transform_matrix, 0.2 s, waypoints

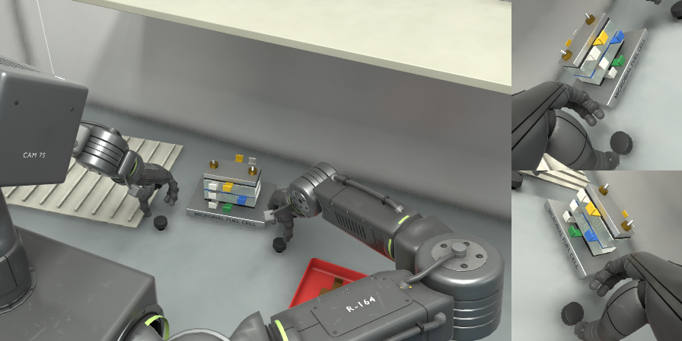R 535 -145 861, 0 0 -100, 77 64 0, 40, tips 12 13 105, 20 65 105, 5 65 105, -8 34 55, -18 33 49. L 492 101 860, 0 0 -100, -94 35 0, 40, tips 12 -13 104, 20 -66 106, 6 -65 105, -8 -34 56, -18 -33 49. Base. Camera -169 -349 1575, 74 27 -62, 38 -92 4
right matrix: -0.643 0.766 0.004 0.535 0.766 0.643 -0.003 -0.145 -0.005 0.001 -1.000 0.861; gripper: 0.040; thumb: 0.012 0.013 0.105; index: 0.020 0.065 0.105; middle: 0.005 0.065 0.105; ring: -0.008 0.034 0.055; little: -0.018 0.033 0.049
left matrix: -0.345 -0.939 -0.003 0.492 -0.939 0.345 -0.001 0.101 0.002 0.002 -1.000 0.860; gripper: 0.040; thumb: 0.012 -0.013 0.104; index: 0.020 -0.066 0.106; middle: 0.006 -0.065 0.105; ring: -0.008 -0.034 0.056; little: -0.018 -0.033 0.049
base: 0.000 0.000 0.000

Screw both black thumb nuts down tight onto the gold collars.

right matrix: -0.643 0.766 -0.005 0.534 0.766 0.643 -0.002 -0.145 0.002 -0.005 -1.000 0.841; gripper: 0.033; thumb: 0.013 0.020 0.104; index: 0.020 0.063 0.105; middle: 0.005 0.062 0.105; little: -0.018 0.033 0.050
left matrix: -0.345 -0.939 -0.002 0.491 -0.939 0.345 0.000 0.100 0.001 0.002 -1.000 0.842; gripper: 0.034; thumb: 0.013 -0.019 0.104; index: 0.020 -0.062 0.105; middle: 0.006 -0.063 0.105; ring: -0.008 -0.034 0.055
